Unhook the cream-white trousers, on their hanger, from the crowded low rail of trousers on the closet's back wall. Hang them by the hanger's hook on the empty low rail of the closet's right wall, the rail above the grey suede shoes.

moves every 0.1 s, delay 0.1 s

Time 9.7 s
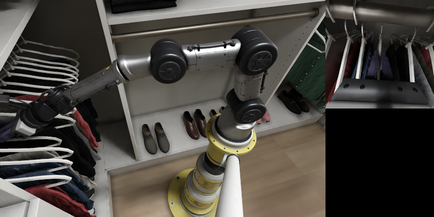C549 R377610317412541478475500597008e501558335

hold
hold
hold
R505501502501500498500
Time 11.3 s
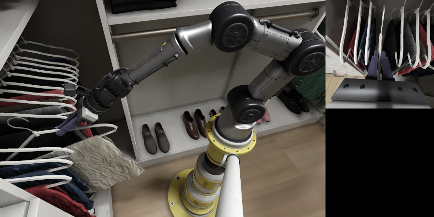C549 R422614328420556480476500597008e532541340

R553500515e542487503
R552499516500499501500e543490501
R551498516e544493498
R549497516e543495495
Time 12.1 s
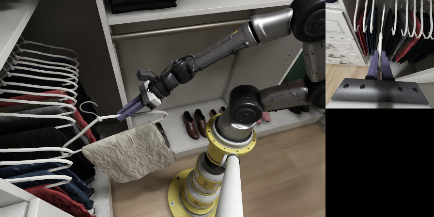C549 R464613341420556480475500597008e569535337

R524494521499510502500e526503484
R510493518499515502500
R499493514500518502500
R494493507500519502500
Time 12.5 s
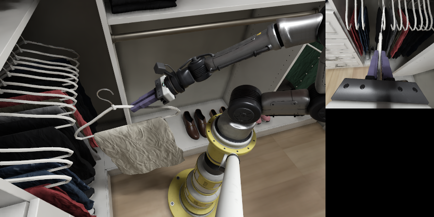C549 R472611349416554494492500600008e580536331

R494494502500519500500
R497495498499519499500e512517527
R501494496499519498500e501508528
R505492496499519498500e492497525
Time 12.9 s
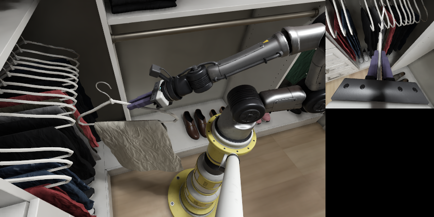C549 R470609350418555517521500598008e588544338

R511494496499519497500e484487520
R515494497499519497500e481482514
R518495498498519497500e482486510
R521496500497519496500e486491506
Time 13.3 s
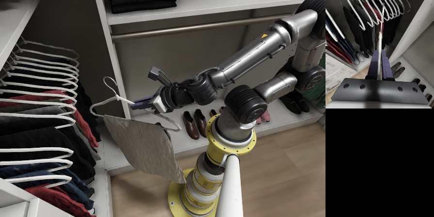C549 R475607347429559538547500588008e582539347

R524497502497518496500e489494504
R525499506498518496500e491495502
R525500510498519497500e492497500
R525502515499520498500e495499499
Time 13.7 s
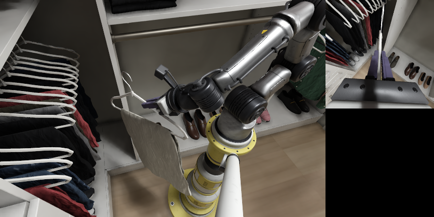C549 R486606349445565553569501572008e578536350

R523504520500519500500
R520506527501519501500
R516507534503519502500
R511509543505518502500
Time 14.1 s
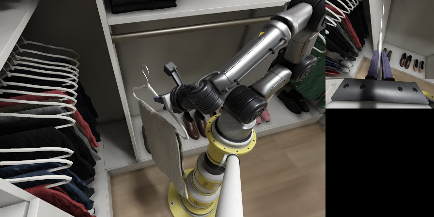C549 R495609359461564566587501550008e577536349

R506510550507516502500e488499482
R500508554507513502500e483498481
R495506554507510502500e477497483
R492504552506506502500e473495488
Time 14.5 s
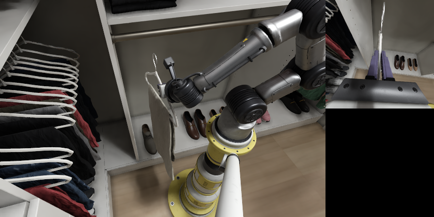C549 R497613381475556579596501529008e573536342

R490503550505503501500e472496493
R488501547504502501500
R488500543503501501500e475500503
R488497538503500501500e478500505
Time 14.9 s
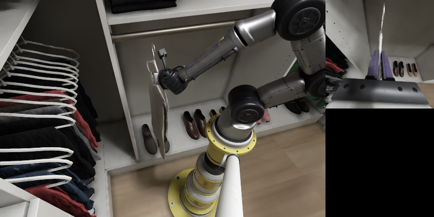C549 R493615402479550584597501524008e562535339

R489494534504499501500
R491487528505499501500
R493481522506499501500
R494479515505499501500
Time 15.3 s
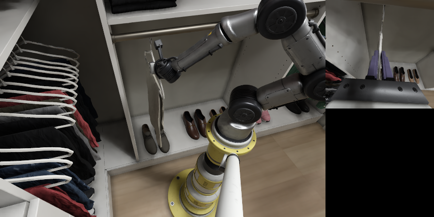C549 R490612416478545586597501524008e555536341

R496482508504500501500
R498489503503500501500
hold
hold
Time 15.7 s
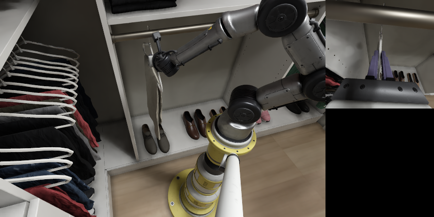C549 R488606419477542588597500525008e555535341

R500498500502500500500
hold
hold
R500493499
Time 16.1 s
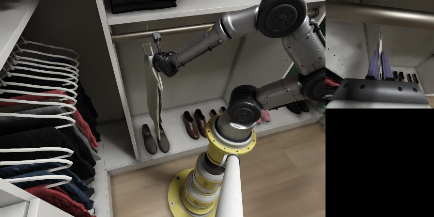C549 R488606419477541588597500525008e555535341

R501487498
R501482495
R501480493
R503483490
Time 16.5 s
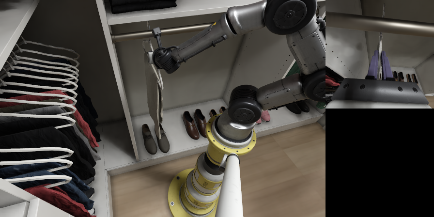C549 R489601418477541588597500525008e557533340

R504488487
R504494487
R503498488
R503501490
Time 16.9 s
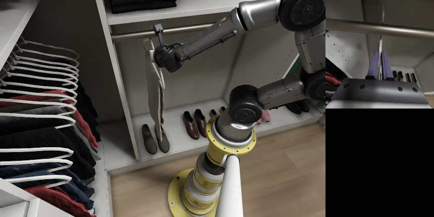C549 R490597413477541588597500525008e562530339

R502503492
R502506493
R501507494502500500500
R501507495
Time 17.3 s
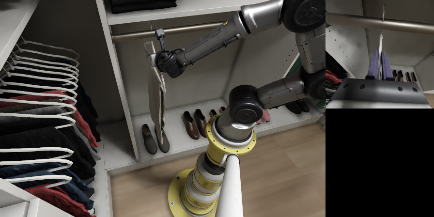C549 R491599409477540589597500525008e563531339

R501508496503500501500
R501508498503500501500
R500508500503500501500
R499507501
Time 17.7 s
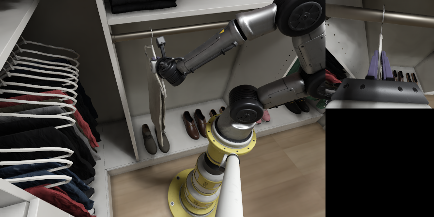C549 R491603408477538590597500525008e561533339

R500507501502500500500
R500506500
hold
hold
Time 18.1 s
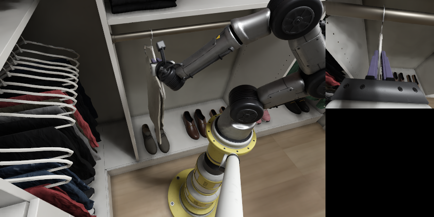C549 R491604408477535591597500525008e559535339

hold
R500499500501500500500
hold
hold
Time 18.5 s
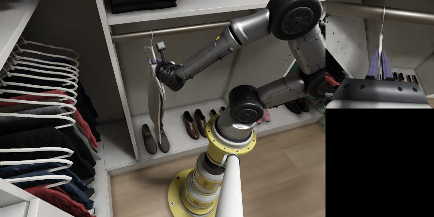C549 R491605408477534591597500525008e559535339

hold
R500499500
hold
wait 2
R500499500501500500531
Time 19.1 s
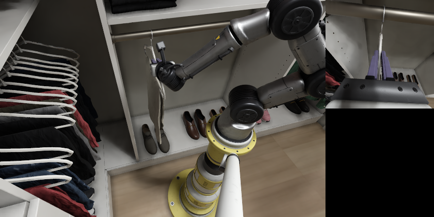C549 R491605408477534591597500525008e559535339

R500500500500500500500
hold
hold
hold
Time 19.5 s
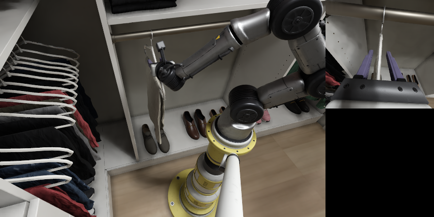C549 R491605408477534591597500525039e559535339

R501500497499500500500
R503498493498500499500
R505492486496500499500
R506486477495500499505
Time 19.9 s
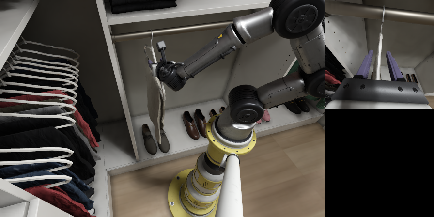C549 R492604406477536590597500525039e560534339

R507481471493500498500
R509479468490500497509
R509479467487500496500
R508480469486500496500
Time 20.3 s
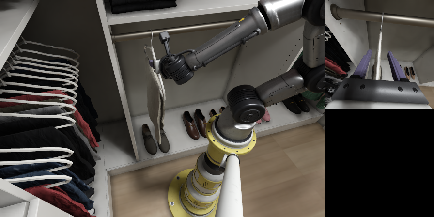C549 R495597395478546586597500525048e570528339

R507485476488500497500
R504490484492500498500
R502494491496500498500
hold
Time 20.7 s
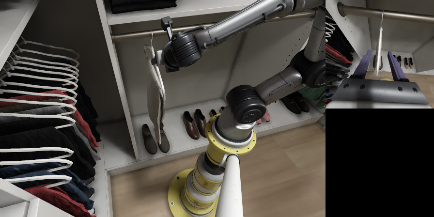C549 R497589384480561577597500525048e577524341

hold
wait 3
R501501501
hold
hold
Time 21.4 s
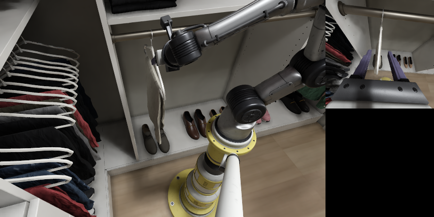C549 R498589383480562576597500525048e577523341

hold
hold
hold
hold
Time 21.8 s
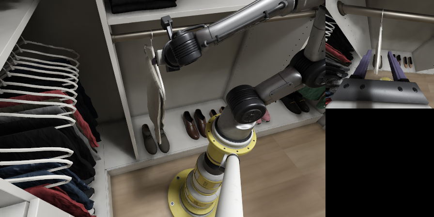C549 R498589383480562576597500525048e577523341

hold
hold
hold
hold
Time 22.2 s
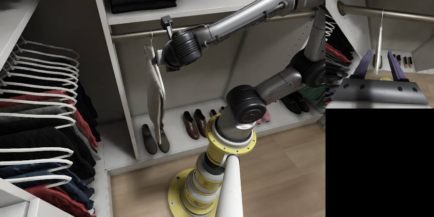C549 R498589383480562576597500525048e577523341

done
